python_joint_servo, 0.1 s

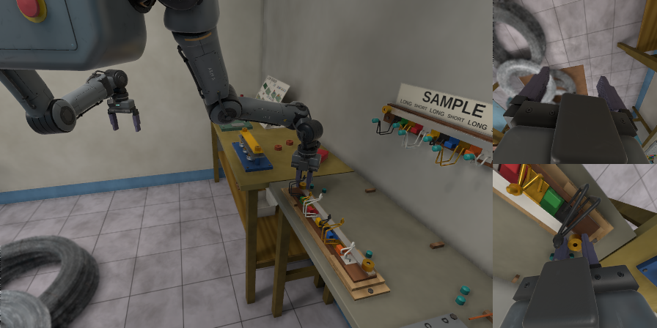R joints 31 -2 64 65 71 -59 68, 359 -531 873, -1 0 -100, 27 96 0, 27. L joints 14 -4 7 89 -24 -104 17, 505 238 1001, 0 0 -100, 0 -100 0, 94. Torso joints 638. Base. Camera -493 -440 1387, 88 13 -46, 15 -99 0
right.servo_j([0.547, -0.029, 1.111, 1.133, 1.233, -1.037, 1.193])
right.gripper.move(0.027)
left.servo_j([0.243, -0.070, 0.130, 1.560, -0.423, -1.813, 0.302])
left.gripper.move(0.094)
torso.move(0.638)
base.move(0.000, 0.000, 0.000)

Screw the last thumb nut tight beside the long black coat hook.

right.servo_j([0.631, -0.048, 1.258, 1.140, 1.226, -0.912, 1.564])
right.gripper.move(0.000)
left.servo_j([0.243, -0.070, 0.131, 1.560, -0.423, -1.814, 0.301])
